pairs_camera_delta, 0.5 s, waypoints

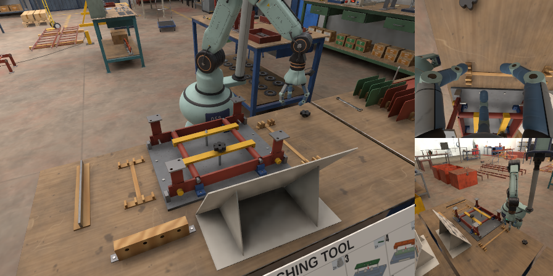R 382 -171 1115, 3 82 57, -9 57 -81, 68, tips 0 -42 146, 36 21 146, -36 21 147. Base. Camera 676, -4 -81 -58

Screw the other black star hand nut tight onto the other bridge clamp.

position x=+109 y=-27 z=+84 rotation rx=+0.8 ry=+8.2 rz=+5.2 grip=-1 thumb thumb_x=+0 thumb_y=+0 thumb_z=+0 index index_x=+0 index_y=+0 index_z=+0 middle middle_x=+1 middle_y=+0 middle_z=+0 | base forward=+0 left=+0 turn_left=+0.0
